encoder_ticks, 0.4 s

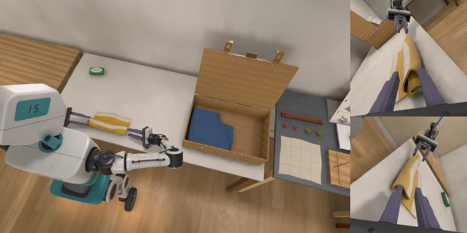R joints 77 73 -132 101 11 46 163, 343 -197 67, 18 93 -32, 67 13 73, 27. L joints 83 55 -144 100 33 41 166, 364 115 54, 12 -94 -33, -85 7 -52, 43. Torso joints 386. Base. Camera -125 -568 1412, 43 7 -90, 21 -98 3
2920,2882,543,3192,2172,2568,3903,27,2995,2670,414,3188,2427,2512,3932,43,386,0,0,2048

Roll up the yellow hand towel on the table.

2920,2882,543,3192,2172,2568,3903,27,3007,2772,452,3200,2271,2534,3907,37,386,0,0,2048
